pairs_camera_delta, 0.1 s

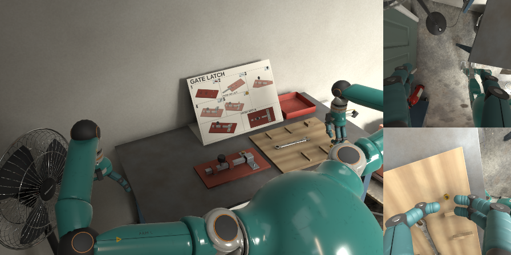R 587 51 1466, 8 83 55, 15 53 -83, 23, tips 0 -21 130, 12 19 131, -12 19 131. L -260 209 1045, 7 83 55, 86 -33 40, 126, tips 0 75 145, 12 -74 147, -12 -74 147. Base. Camera 942, -7 -83 -55

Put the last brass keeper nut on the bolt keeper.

R: position x=-1 y=+2 z=+1 rotation rx=+0.0 ry=+0.1 rz=+0.1 grip=+1 thumb thumb_x=+0 thumb_y=+0 thumb_z=+0 index index_x=+0 index_y=+0 index_z=+0 middle middle_x=+0 middle_y=+0 middle_z=+0 | L: position x=+0 y=+0 z=+0
